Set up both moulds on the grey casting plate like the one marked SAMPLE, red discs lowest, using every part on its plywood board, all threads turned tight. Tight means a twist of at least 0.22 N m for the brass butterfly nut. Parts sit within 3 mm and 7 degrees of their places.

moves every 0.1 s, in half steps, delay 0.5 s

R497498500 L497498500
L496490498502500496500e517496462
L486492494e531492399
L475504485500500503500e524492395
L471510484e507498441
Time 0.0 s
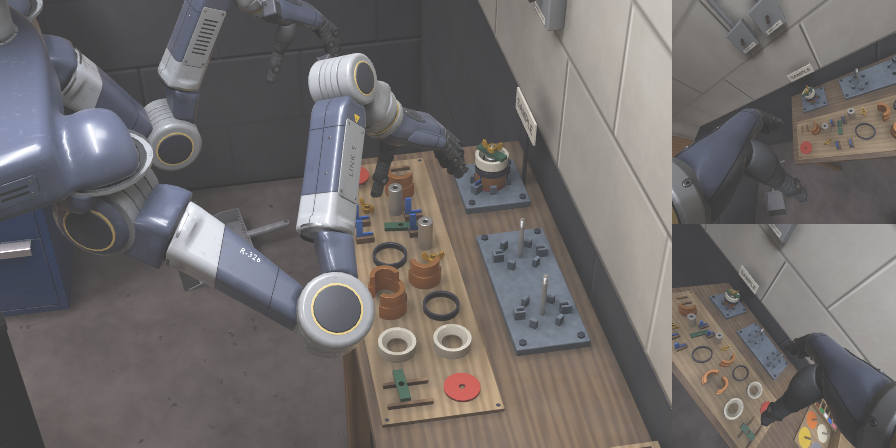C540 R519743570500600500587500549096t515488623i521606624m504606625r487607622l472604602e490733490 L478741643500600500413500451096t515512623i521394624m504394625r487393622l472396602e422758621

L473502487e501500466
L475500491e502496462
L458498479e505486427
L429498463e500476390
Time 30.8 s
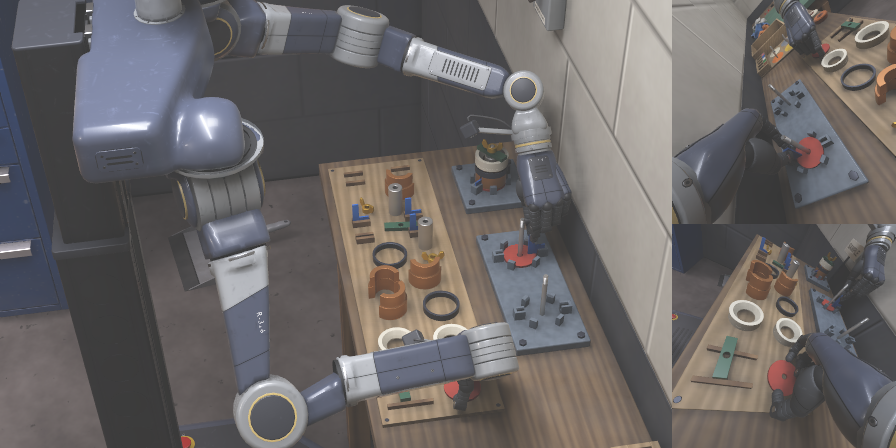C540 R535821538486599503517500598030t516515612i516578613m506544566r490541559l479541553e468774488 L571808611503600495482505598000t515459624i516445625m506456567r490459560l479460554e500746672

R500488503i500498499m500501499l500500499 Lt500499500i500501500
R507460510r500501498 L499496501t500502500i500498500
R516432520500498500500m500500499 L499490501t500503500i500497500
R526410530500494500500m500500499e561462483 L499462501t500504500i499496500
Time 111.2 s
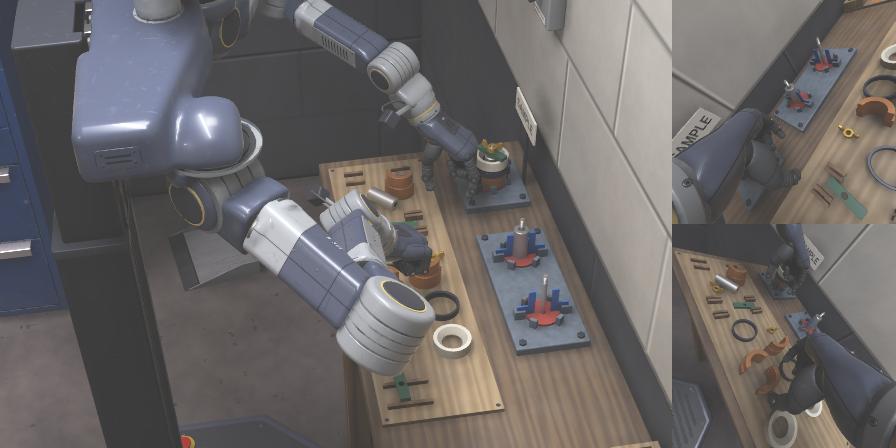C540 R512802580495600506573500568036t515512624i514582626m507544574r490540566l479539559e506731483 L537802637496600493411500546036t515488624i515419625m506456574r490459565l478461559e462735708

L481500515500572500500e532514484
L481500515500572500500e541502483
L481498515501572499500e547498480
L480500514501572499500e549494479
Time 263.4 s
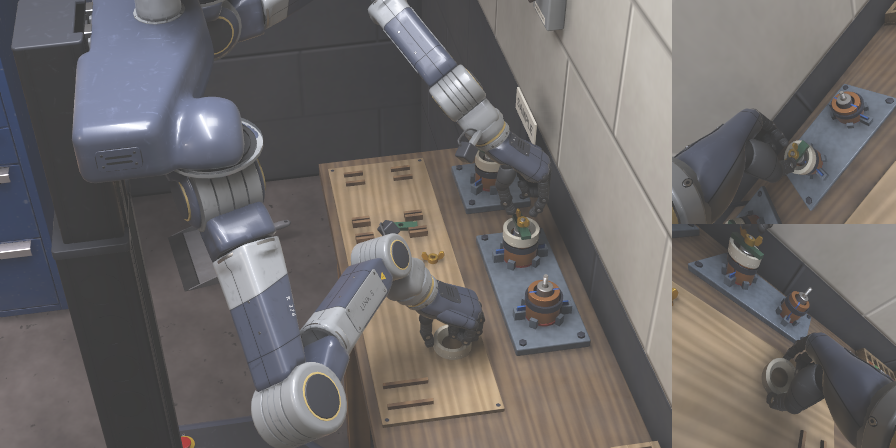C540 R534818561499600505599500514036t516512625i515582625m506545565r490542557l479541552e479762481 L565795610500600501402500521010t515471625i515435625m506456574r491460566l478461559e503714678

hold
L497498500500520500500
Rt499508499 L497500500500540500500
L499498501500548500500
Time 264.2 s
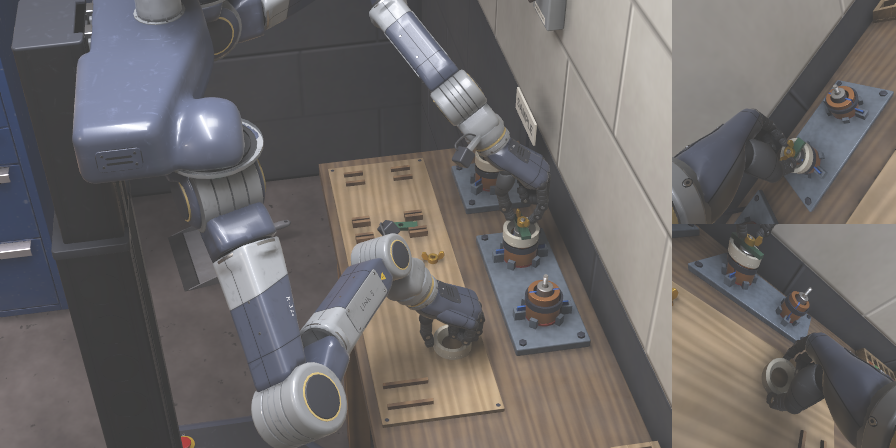C540 R534818561499600505599500514036t516512625i515582625m506545565r490542557l479541552e479763481 L565797610500600501406500535010t515471625i515435625m506456574r491460566l478461559e502714680

L497498500501548499500t499500500
L496498498499548499500i500501500
L496500498499548499500e503544489
L497500500500548500500
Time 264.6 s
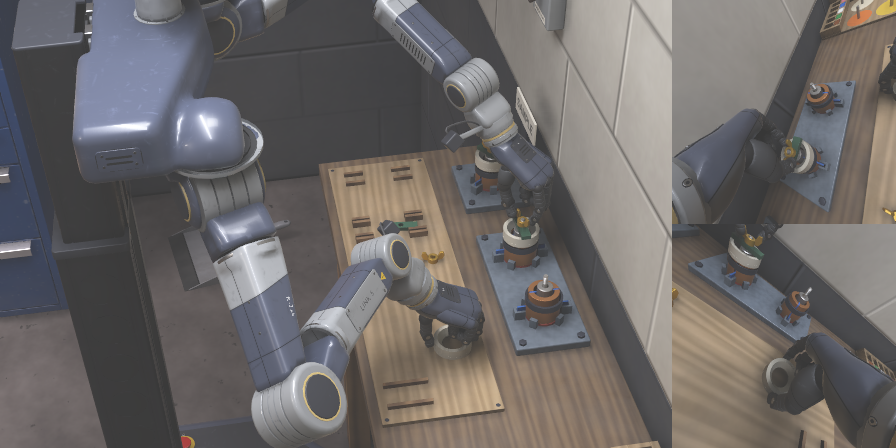C540 R534818561499600505599500514036t515512624i515582625m506545565r490542557l479541552e479763481 L566797610500600500425500566011t516471625i515435625m506456574r491460566l478461559e500716683

L497500500501548499500
L497500500501548499500
L496500501500548500500i500501500
L496500501500548500500t499500499
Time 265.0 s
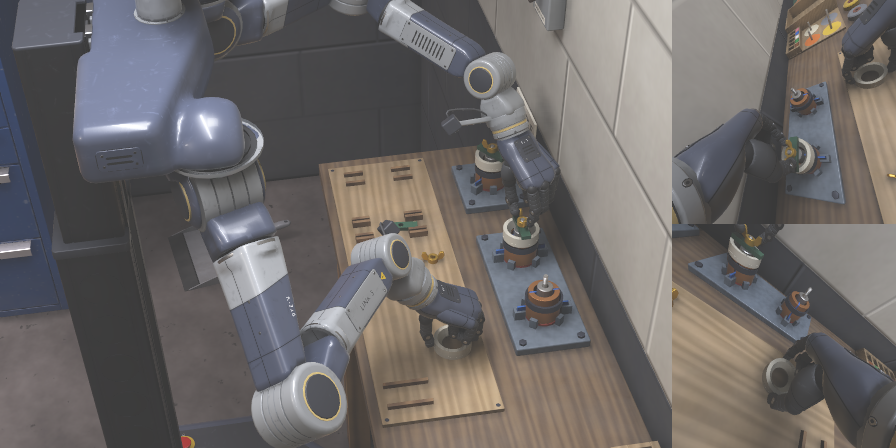C540 R534818561499600505599500514036t515512624i515582625m506545565r490542557l479541552e478763481 L566797610501600500452501588011t515471625i515435625m506456574r491460566l478461559e498728684

L496500498500546500500
Rt501507500 L496498498501528499500e519496468
L496498501501510499500
L497498503t500499501i500501500
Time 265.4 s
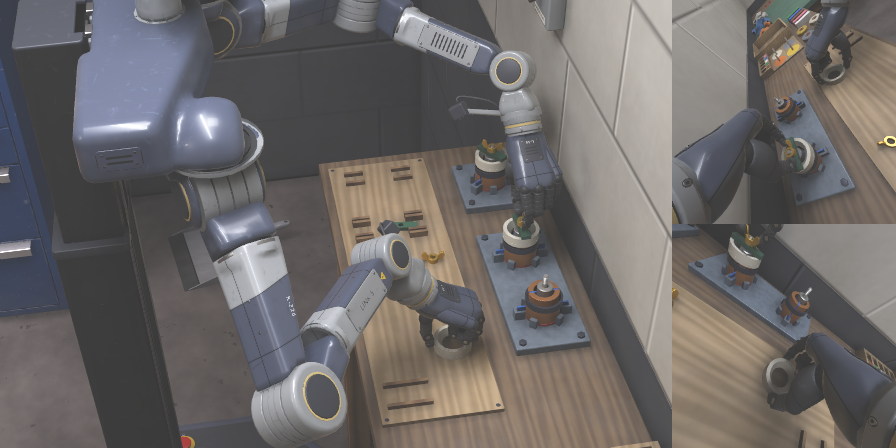C540 R534818561499600505599500514036t515512624i515582625m506545565r490542557l479541552e478763481 L566797610501600500487501599011t515471625i515435625m506456574r491460566l478461559e501733678

hold
L499498501500496500500
L499500501500472500500i500502500
L497498503500452500500
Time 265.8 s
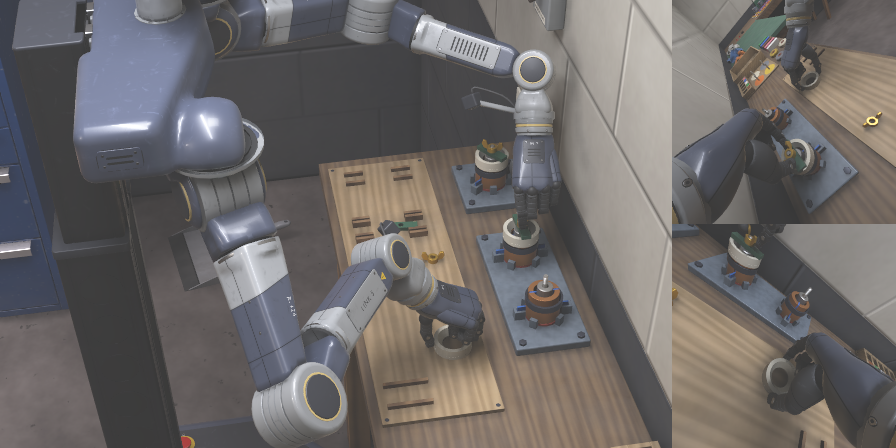C540 R534818561499600505599500514036t516512625i515582625m506545565r490542557l479541552e478762481 L566797610501600500508500600011t515472624i515435626m506456574r491460566l478461559e504733672

L496484501500464500500e484488532
L497474500500484500500i500499500e497478514
L500478500500478500500e495478515
L500486500500462500500e489476524
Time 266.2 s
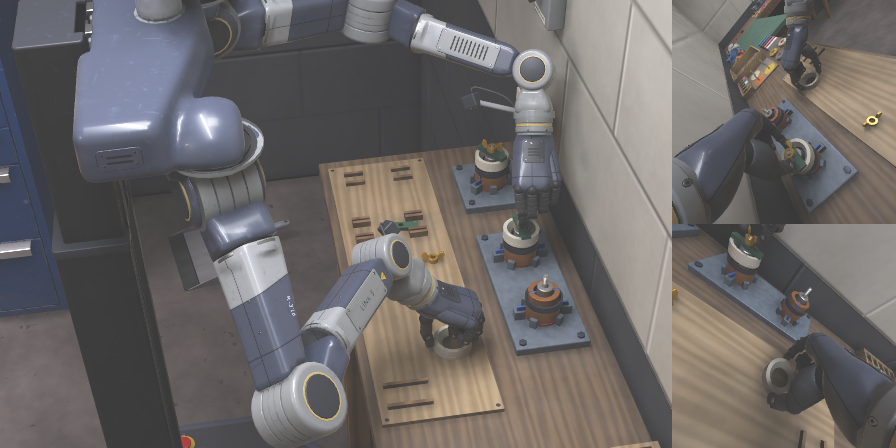C540 R534818561499600505599500514036t516512625i515582625m506545565r490542557l479541552e478762481 L566797610501600500500500600010t515471625i515435626m506456574r491460566l478461559e503733674

L499492501499452499500
L497496500499446499500
L497496500500444500500
L497498500499444501500e504436502
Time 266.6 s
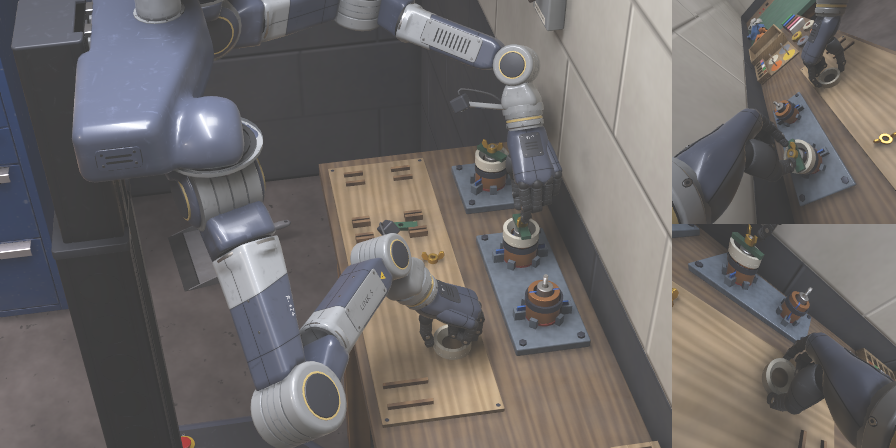C540 R534818561499600505599500514036t516512625i515582625m506545565r490542557l479541552e478763481 L566793610500600500478500597010t515471625i515436626m506456574r491460566l478461559e501730680

L497498500499446501500
L496498498500446500500e513438476
L496500498500444500500e512466478
L497498497499444501500
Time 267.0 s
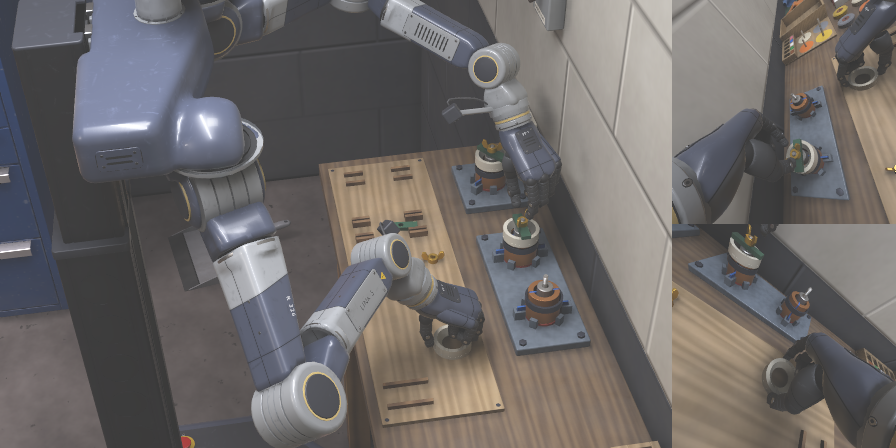C540 R534818561499600505599500514036t516512625i515582625m506545565r490542557l479541552e479763481 L566792610501600501442500582010t515471625i515435626m506456574r491460566l478461559e498722685

L500496500500442500500
L500498500500442500500
L499498499499442499500
L497500500500444500500
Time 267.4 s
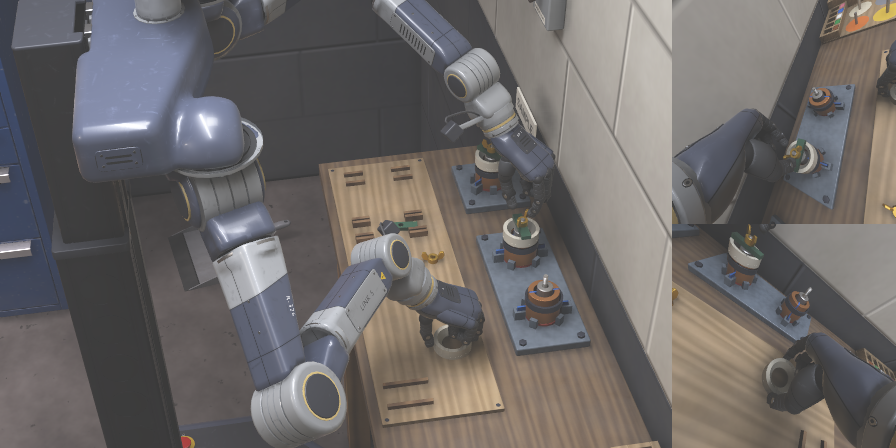C540 R534818561499600505599500514036t516512625i515582625m506545565r490542557l479541552e479763481 L565793610500600501414500552010t515471625i515435626m506456574r491460566l478461559e500709681

L497500500500444500500e522510460
L497500500500442500500
L497498500500444500500e521504452
L497498500500444500500
